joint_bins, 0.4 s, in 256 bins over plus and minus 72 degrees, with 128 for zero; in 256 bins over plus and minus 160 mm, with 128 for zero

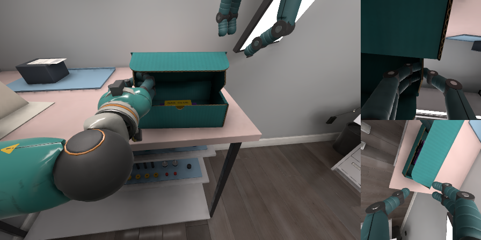R joints 68 46 -38 117 63 -100 39, 478 -105 1014, 39 17 -91, 76 49 42, 46, tips 0 -32 145, 12 31 147, -12 31 146. L joints 40 34 -67 112 -48 -82 3, 516 106 915, 100 8 -2, -8 100 -5, 0, tips 0 8 144, 12 -5 145, -12 -7 145. Torso joints 481. Base. Head 0 38. Camera 194 0 1048, 79 0 -62, 0 -100 0

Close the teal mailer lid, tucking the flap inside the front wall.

133 106 137 88 149 136 138 93 128 128 128 128 128 128 128 128 128 128 128 128 128 128 128 128 0 128 128 128 128 128 128 128 128 128 128 128 128 128 128 128
